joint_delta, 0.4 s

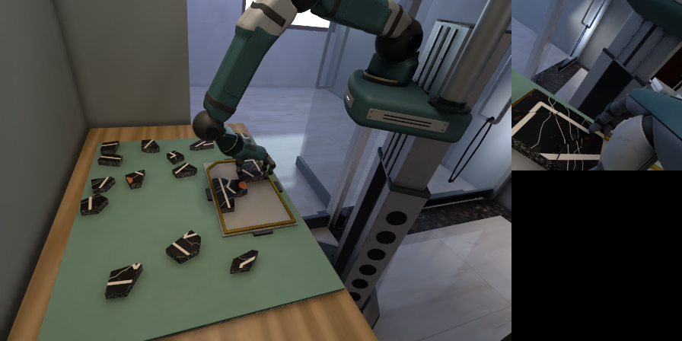R joints -35 69 85 73 -168, 373 196 45, -7 -21 -97, -89 -42 16, 58, tips 15 6 125, 21 74 126, 4 83 126. Torso joints 808. Base. Camera 261 866 515, 13 -82 -56, -97 -23 11

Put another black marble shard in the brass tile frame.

R502503496501498499t500499500i500501500m500501500 B500500500
